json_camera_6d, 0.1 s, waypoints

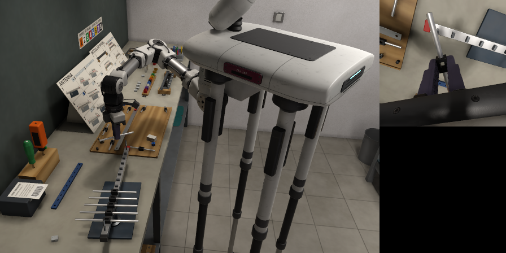R -299 35 1314, -5 85 53, 50 48 -72, 15. Base. Camera 917, 4 -85 -53
{"arm": {"position": [-0.299, 0.035, 1.314], "rotation": [0.862, -0.231, 0.452, 0.505, 0.480, -0.717], "gripper": 0.015}, "base": [0.000, 0.000, 0.000]}

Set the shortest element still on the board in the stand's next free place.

{"arm": {"position": [-0.287, 0.077, 1.248], "rotation": [0.951, -0.122, 0.284, 0.305, 0.514, -0.802], "gripper": 0.000}, "base": [0.000, 0.000, 0.000]}
